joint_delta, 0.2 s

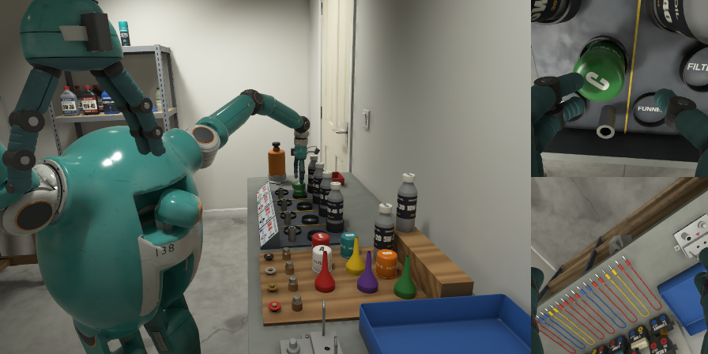R joints -14 147 44 71 -40 109 110, 388 -327 492, 0 0 -100, 0 100 0, 126, tips 0 -75 146, 12 74 147, -12 74 147. L joints 63 116 -119 55 -30 63 -126, 85 813 109, -4 0 -100, 56 -83 -2, 59, tips 0 39 146, 12 -38 147, -12 -38 147. Torso joints 478. Base. Camera 724 -546 572, -49 82 -29, 86 50 -4

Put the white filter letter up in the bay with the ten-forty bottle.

L489568611647377478659501t500500500i500500500 B500500500
